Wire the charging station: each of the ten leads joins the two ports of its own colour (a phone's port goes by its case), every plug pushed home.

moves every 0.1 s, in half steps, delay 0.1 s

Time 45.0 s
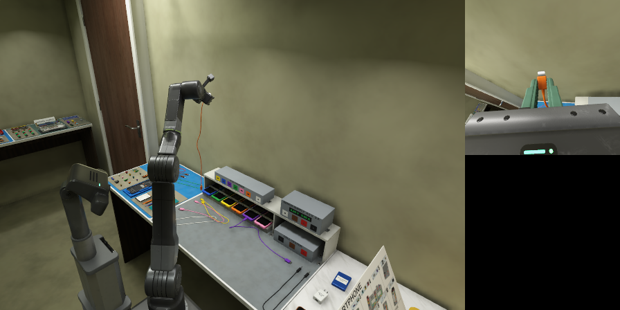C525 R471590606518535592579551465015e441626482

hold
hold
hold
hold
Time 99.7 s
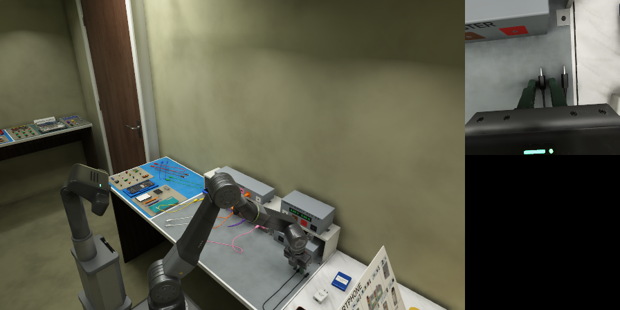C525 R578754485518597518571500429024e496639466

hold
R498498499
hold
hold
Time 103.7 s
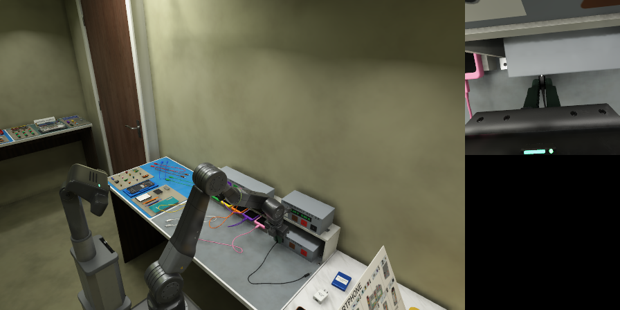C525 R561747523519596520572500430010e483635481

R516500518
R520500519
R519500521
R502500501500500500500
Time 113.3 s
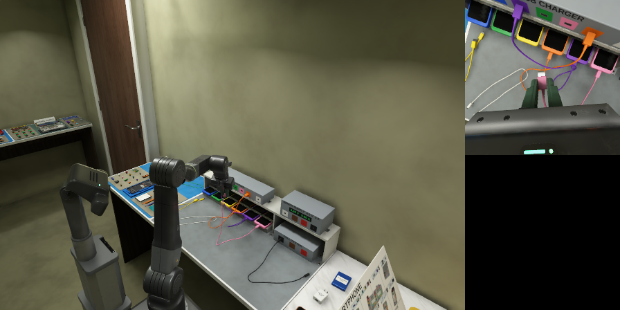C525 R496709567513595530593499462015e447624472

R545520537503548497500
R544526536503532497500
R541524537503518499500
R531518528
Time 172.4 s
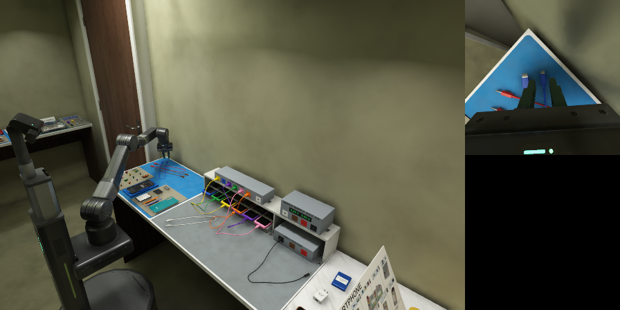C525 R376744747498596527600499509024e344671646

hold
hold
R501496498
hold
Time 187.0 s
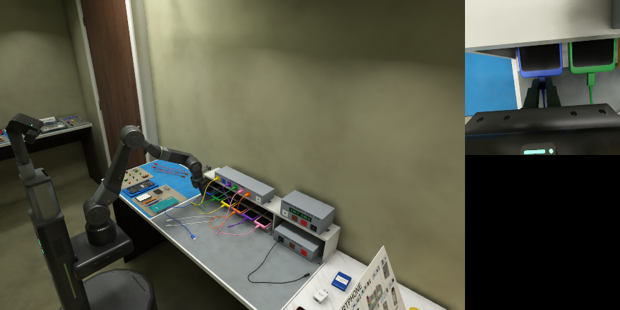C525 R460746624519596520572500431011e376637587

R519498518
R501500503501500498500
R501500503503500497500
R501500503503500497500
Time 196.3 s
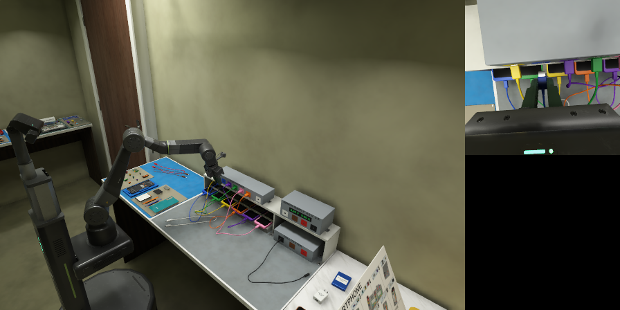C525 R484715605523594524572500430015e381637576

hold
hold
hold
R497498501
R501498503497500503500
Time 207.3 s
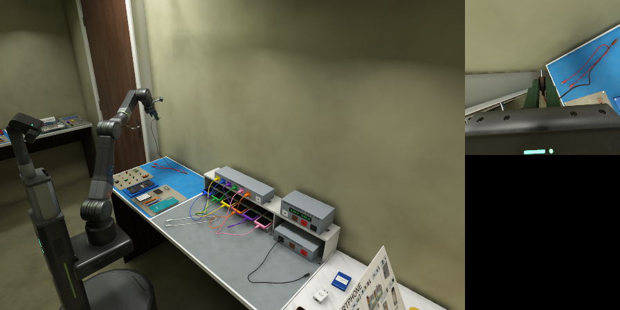C525 R369654731517580557545545423010e333636612

R479378483532482480500
R479378472529484481500
R477380465529486481500
R477382461526488483500
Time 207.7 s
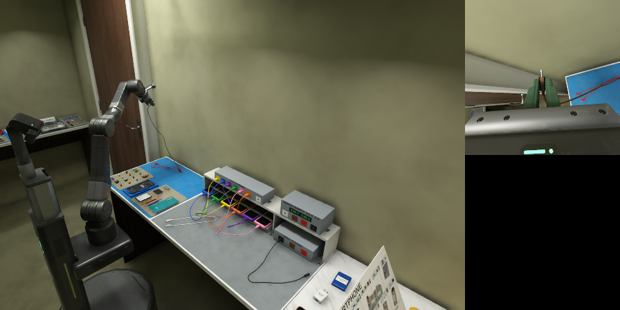C525 R365631728519564574559553439010e331631603

R480384459525490482500
R481394462522490483500
R482404465519492484500
R486420471516492487500
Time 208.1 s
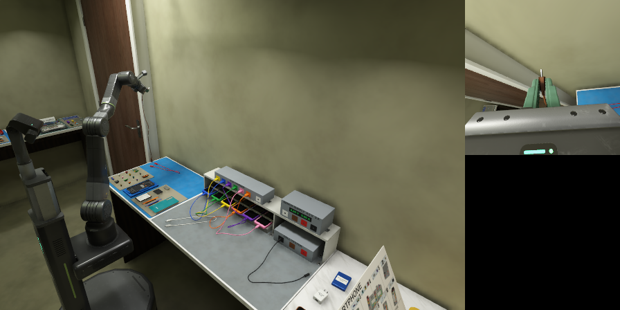C525 R360606720520546586571554455010e329627593

R490436477513494490500
R492454482509496493500
R494470487506496496500
R499484493503498497500
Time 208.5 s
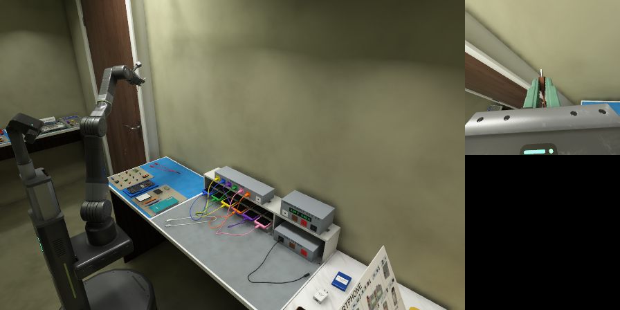C525 R358591715519536591578552464010e328626590

R501494496
hold
hold
hold
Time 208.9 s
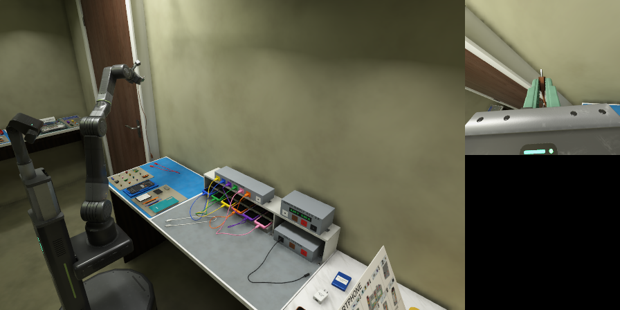C525 R357590714519534592579551465010e328626590

hold
hold
hold
hold
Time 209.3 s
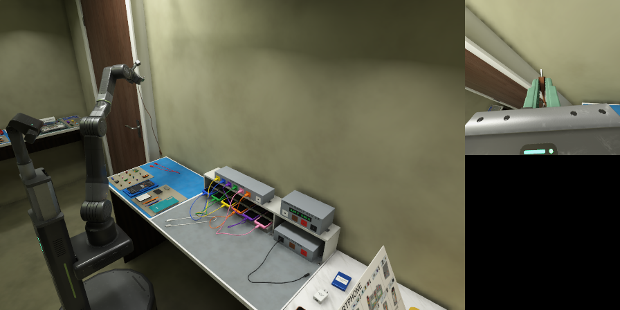C525 R357590714519535592579551465010e328626590

hold
hold
hold
hold
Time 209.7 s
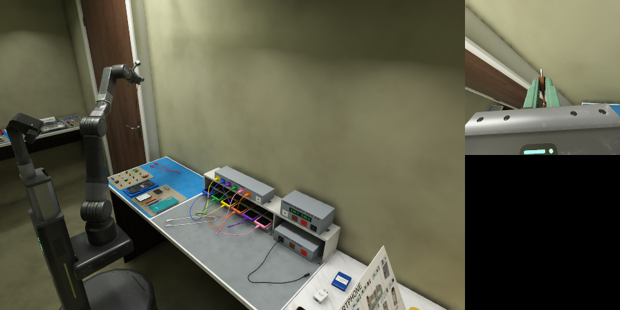C525 R357590714519535592579551465010e328626590

hold
B500497500
B500490500
R503498493 B500481500
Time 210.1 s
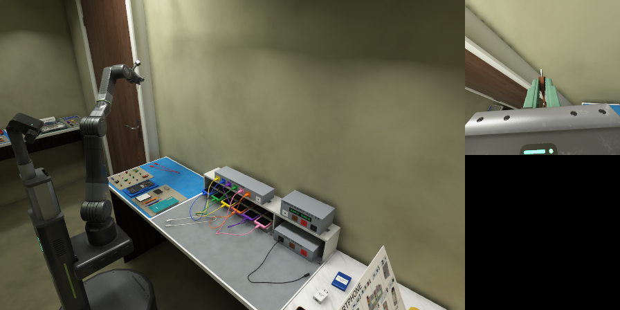C525 R357590714519535592579551465010e328626589

B500472500
B500463501
B500456501
B500450501
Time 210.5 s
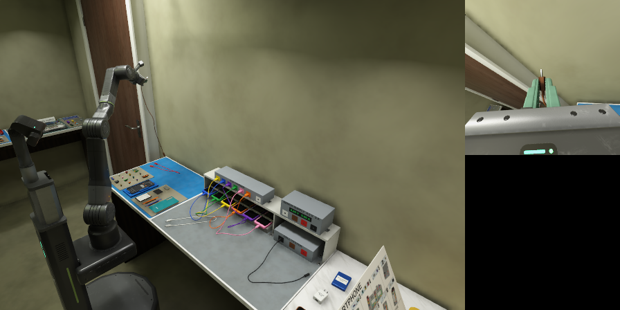C525 R368590704519535592579551465010e340626577

B500444501
B500439501
B500436501
B501434502
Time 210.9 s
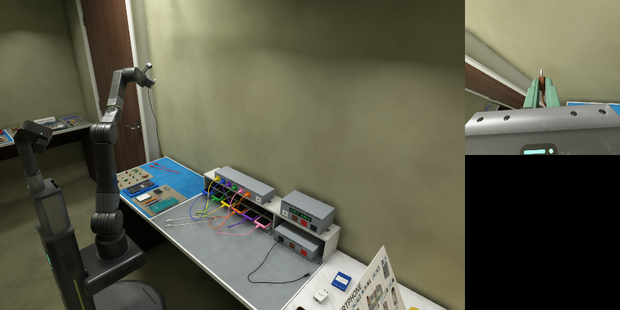C525 R383590688518535592579551465010e354626564

B501432502
B500432501
B500434501
R499498497 B500436501
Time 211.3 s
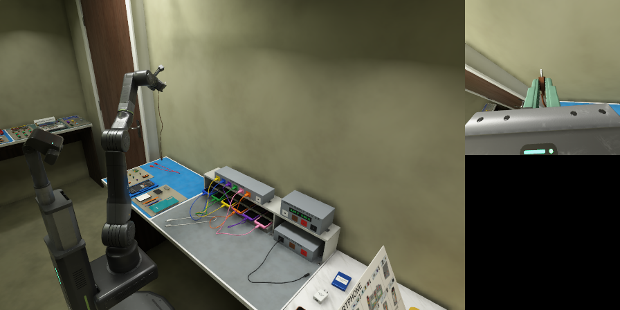C525 R404590668518535592579551466010e375626543

B500439501
B500444501
B500450502
B500457501
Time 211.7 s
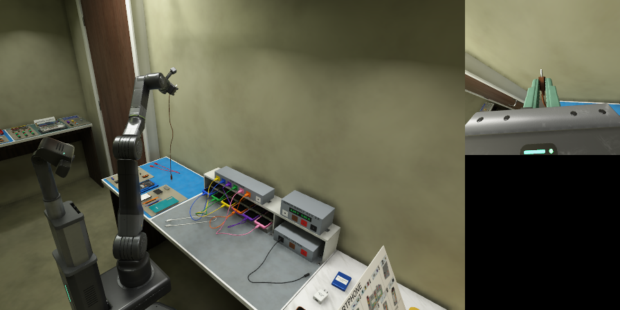C525 R423590649517534592579551466010e395626524

B501464501
B501472500
B500480500
B500489500
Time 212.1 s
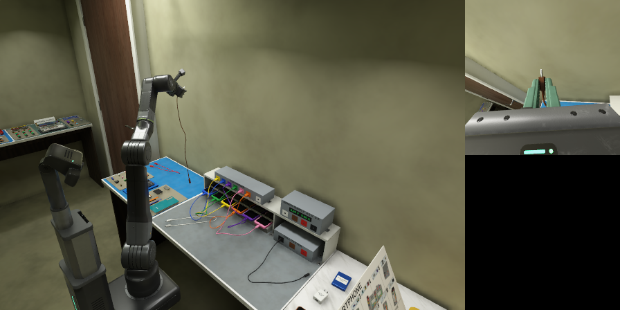C525 R435590637517534592579551466010e407626513

hold
hold
hold
hold
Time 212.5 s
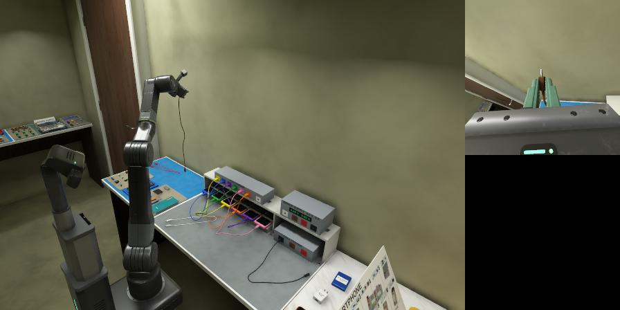C525 R436590636517535592579551466010e409626511

hold
hold
hold
hold
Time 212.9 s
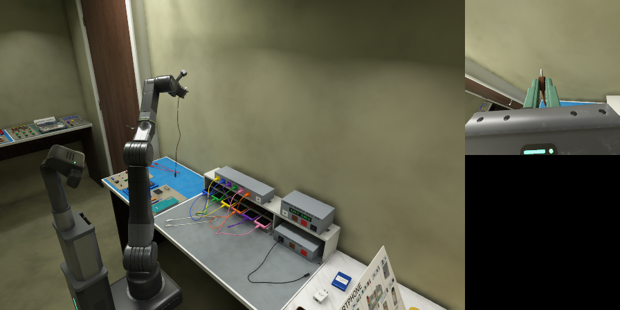C525 R436590636517535592579551466010e409626511

hold
hold
hold
hold
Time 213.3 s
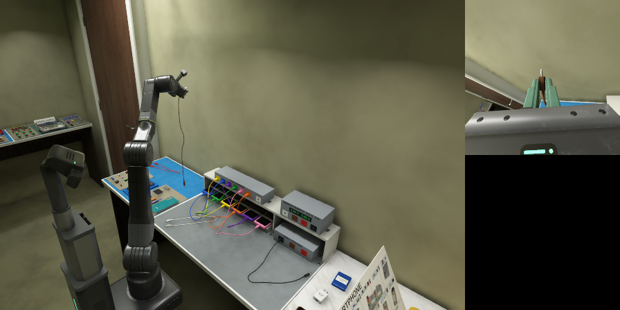C525 R436590636517535592579551466010e409626511

hold
hold
hold
hold
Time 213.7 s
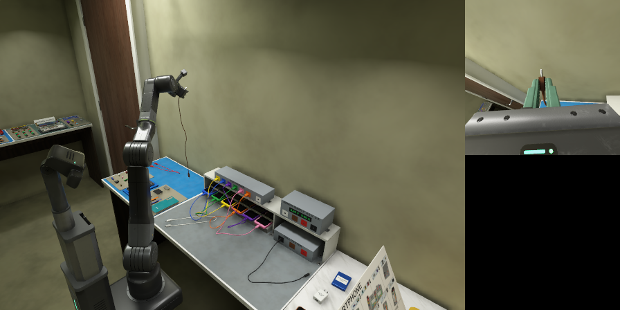C525 R436590636517535592579551466010e409626511

hold
hold
R502500494
R507508483495502502500
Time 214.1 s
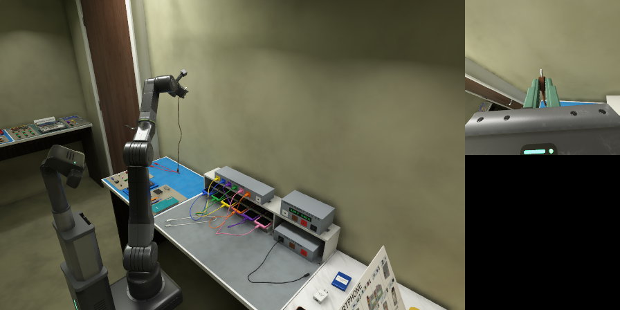C525 R436590636517535592579551466010e409626511

R514516467488502504500
R524530447477504503500
R534542430470506505500
R537548418464504504500
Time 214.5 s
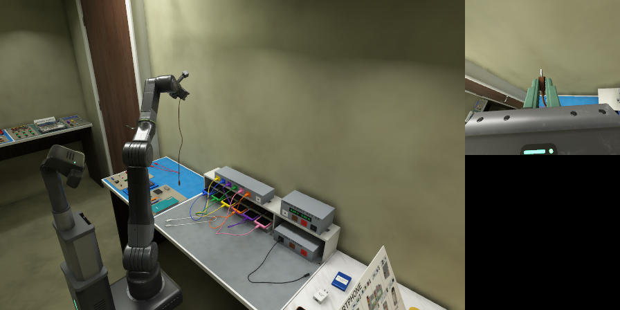C525 R439594630518543588577549460010e409625507

R540548410461504501500
R546542402460504498500
R549532393460504496500
R553518385465506496500
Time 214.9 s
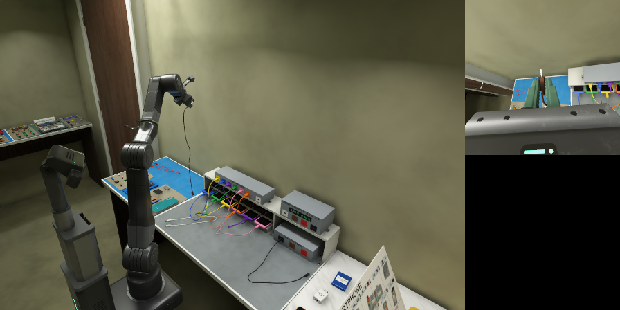C525 R448604611520566572576536445010e411623501

R555508384470506494500
R555500384477504493500
R553498384480506491500
R553500384483506489500
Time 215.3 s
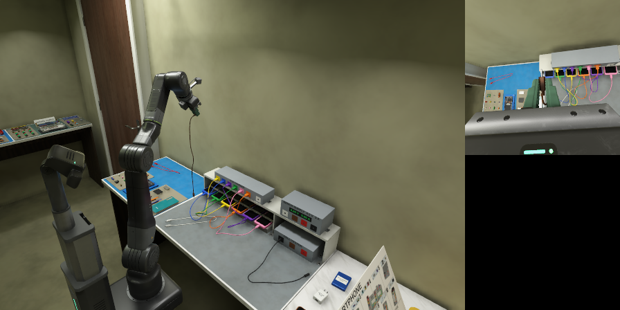C525 R460607586525579555575520437010e412622493

R554506386485506489500
R551524389485506494500
R547548398482504497500
R539574417477504503500
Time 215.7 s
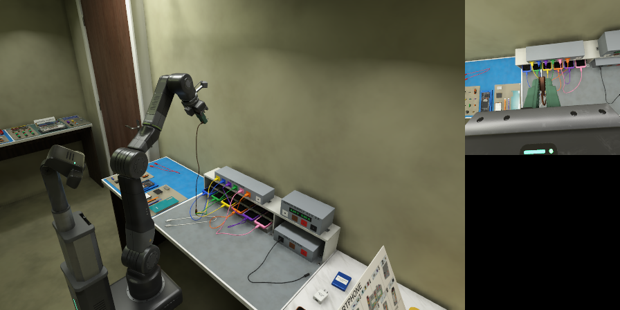C525 R473611558533584543573506432010e408620477

R534594434475504509500
R534604445478502512500
R541606450480500511500
R552602454486500507500
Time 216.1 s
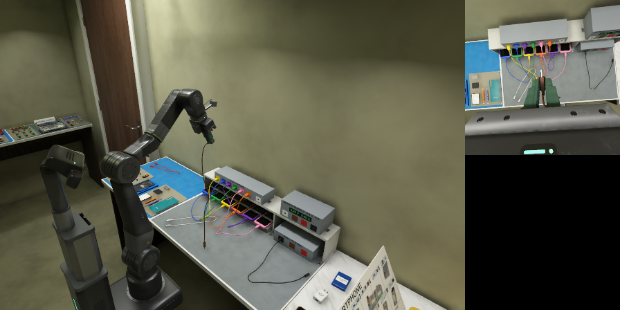C525 R480629545529591529572500430010e405621473

R563598459491500505500
R570596462496500505500
R573594466498500504500
R573594466498502504500
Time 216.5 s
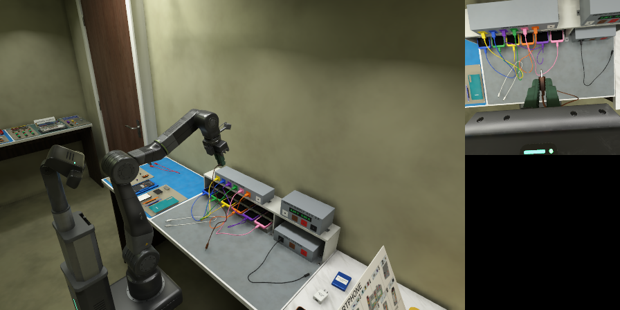C525 R493652536523595522572499431010e405620474

R574592464
R574592464499500502500
R573592466
R573594466497500501500
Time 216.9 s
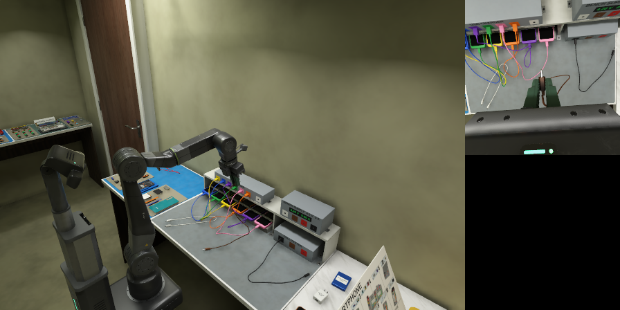C525 R512675527520595522572501430010e415621482

R573594466
R573592466
R573592466
R573592466
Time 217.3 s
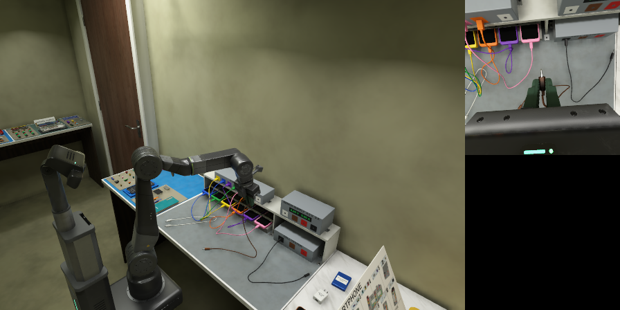C525 R527694520520596521572501431010e426622486

R571594465
R571592465
R573592466
R573592466
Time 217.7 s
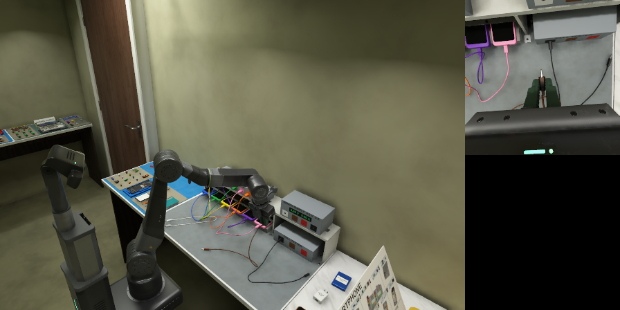C525 R543715512520596521572500431010e445627489

R570590467
R566584471
R560576482
R551558502
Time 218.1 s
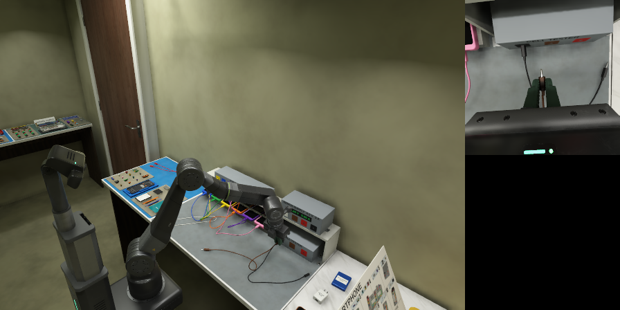C525 R561738504520596521572501431010e469640491

R542542518
R527526522
R516516518
R507506509
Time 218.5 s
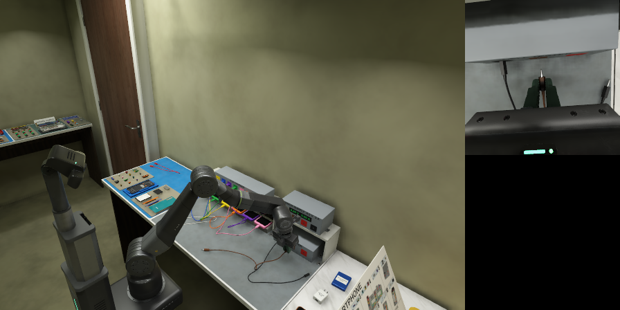C525 R569746507520596521572500430010e476645493

hold
hold
R496498500
hold
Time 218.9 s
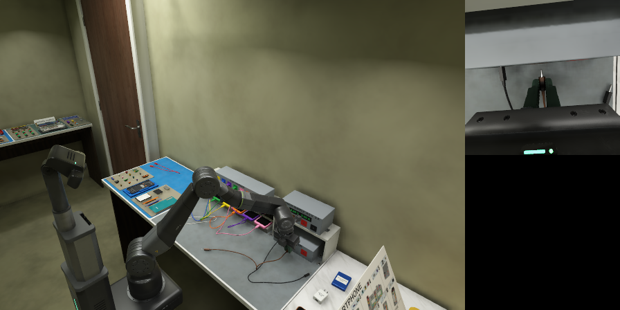C525 R570747508520596521572500430010e477647494

hold
hold
R499498502
R500496506
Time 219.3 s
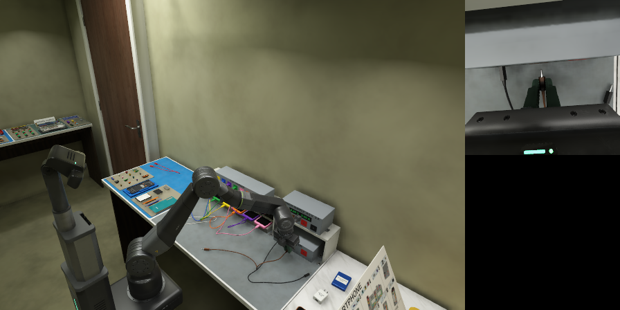C525 R570748509520596521572500430010e477647494

R500496511
R501498509
R503498508
R506498507
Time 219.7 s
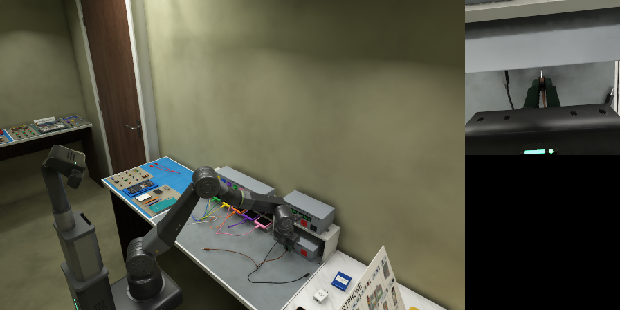C525 R571747510520596521572500430010e477647494

R506498507
R504498506
R506498507
R507498509
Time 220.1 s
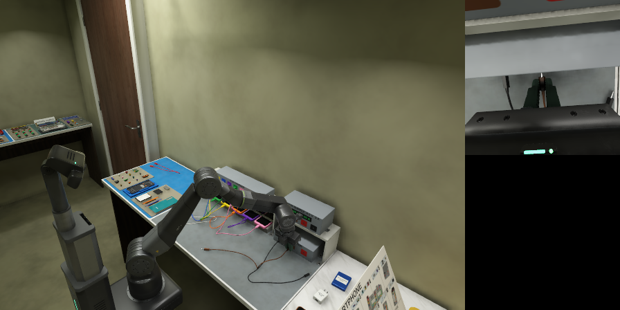C525 R572747512520596521572500431010e478648495

R507498509
R509498510
R511498511
R512498514
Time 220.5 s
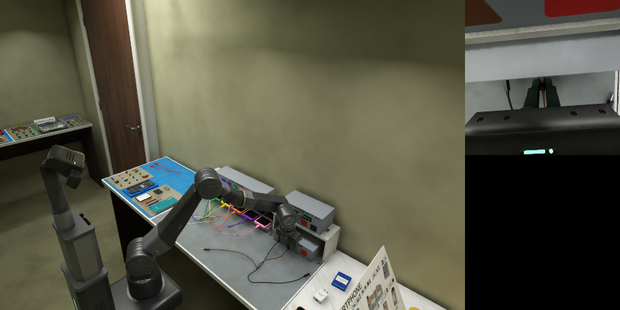C525 R573747513519596520572501430010e479649496

R515498515
R514498514
R515498517
R499500502501500498500
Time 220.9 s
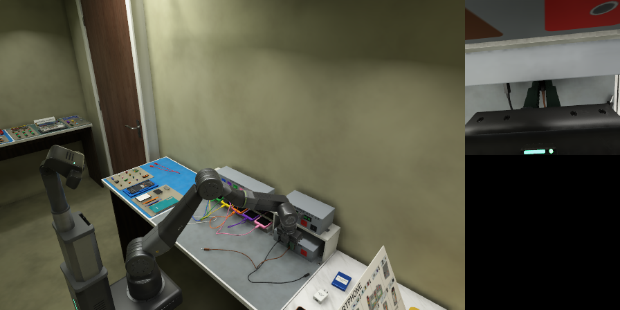C525 R574747513518597519572501430010e480650497

R499500502504500495500
R499500502503500497500
hold
hold
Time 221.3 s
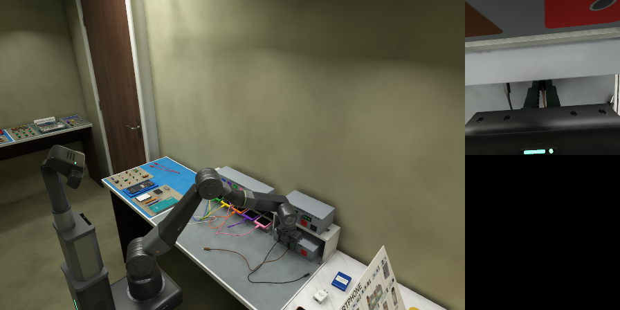C525 R574747513519596520572501431010e480650496

hold
R499498502502500496500
R497498501
hold
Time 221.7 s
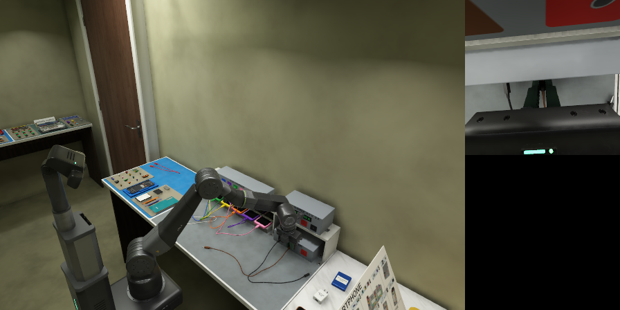C525 R574747513520596521572500430010e479649496

hold
R497498501501500498514
hold
hold
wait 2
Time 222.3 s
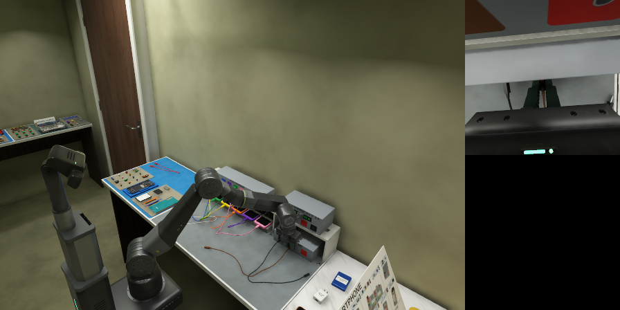C525 R574747513520596520572500430010e479649496

hold
hold
hold
hold
hold
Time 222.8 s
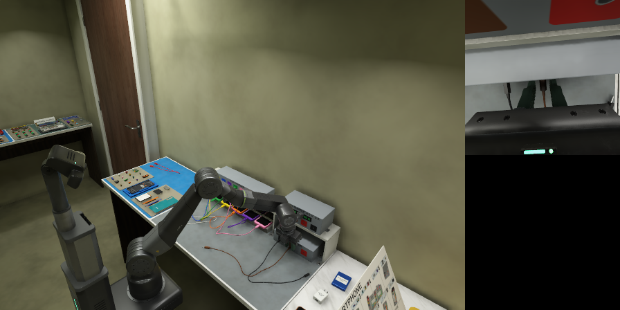C525 R574747513520596521572500430024e479649496

hold
hold
R496496500
hold
R496498500
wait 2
R489480491
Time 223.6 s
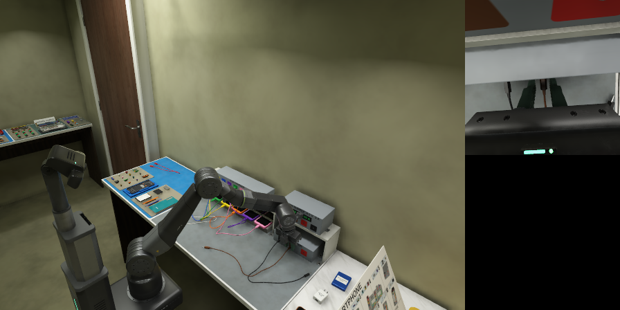C525 R573747513520596521572500430024e479649496

R475464483500496500500
R449456483500480500500
R426458491500462500500
R414464499500450500500
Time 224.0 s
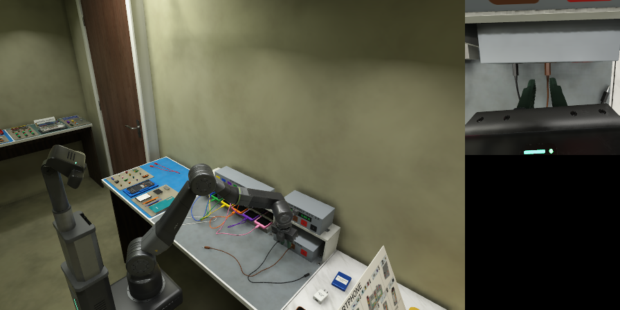C525 R565740510518596523579500439024e473644494

R409474505499442502500
R406480508499438502500
R405484510499438502500
R405488510499438502500
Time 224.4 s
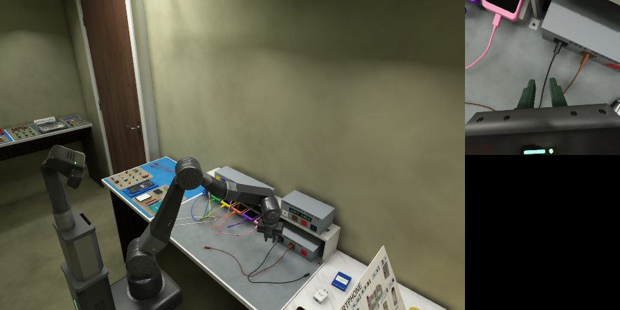C525 R543734512505596528599500484024e458634490

R406494508500438500500
R406498508498440499500
R406498508497440501500
R406498508499438502500
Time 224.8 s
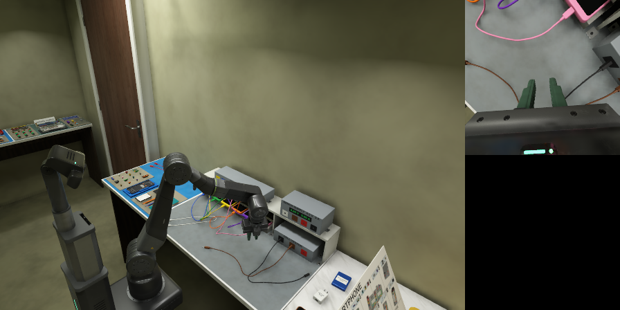C525 R522734513492596526595500531024e448629490

R406500506500438500500
R408502507498438499500
R407506509498438499500
R406512508500440500500
